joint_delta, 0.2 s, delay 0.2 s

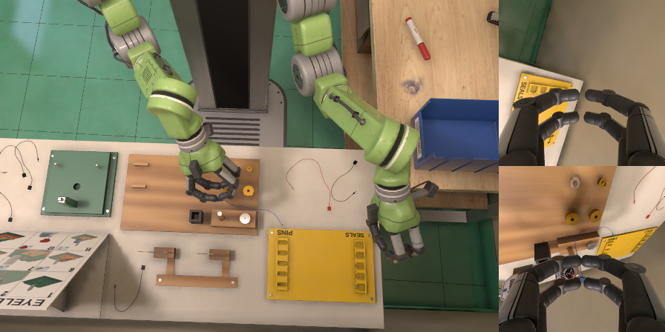R joints -32 -23 33 119 36 -111 -22, 433 22 108, 53 32 -79, -10 94 32, 0, tips 18 -7 130, 18 7 130, -18 10 130, -18 -9 131. L joints 21 -14 44 102 35 -109 -144, 544 379 162, 64 25 -73, 68 28 68, 6, tips 18 11 130, 18 -11 130, -18 -11 131, -18 11 131. Torso joints 718. Base. Camera 595 89 976, -26 -1 -97, -3 100 0

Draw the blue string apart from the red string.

Rt500501500i500499500m500497499r500503499 L500500500500500499500499t500500499i500500500m500499500r500501500 B500500500
